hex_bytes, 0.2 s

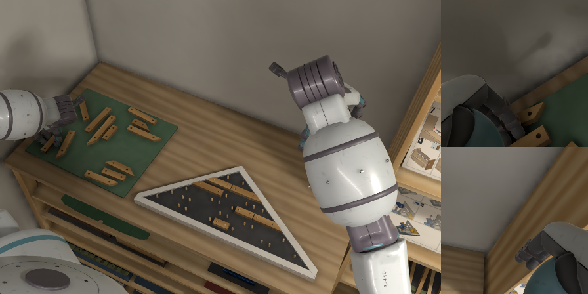R 266 823 728, 0 100 0, 78 0 62, 119, tips 21 -14 152, 30 130 154, 6 130 155. L -559 1362 1122, -1 100 -1, 91 0 -40, 26, tips 22 -35 153, 34 -81 155, 9 -81 155. Base. Camera 1391, 3 78 63, 100 -3 0

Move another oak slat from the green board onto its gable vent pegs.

8008008008008008000008008008008008008008008008008008057FD800800800D297FD7E480280083E800800823800800800800
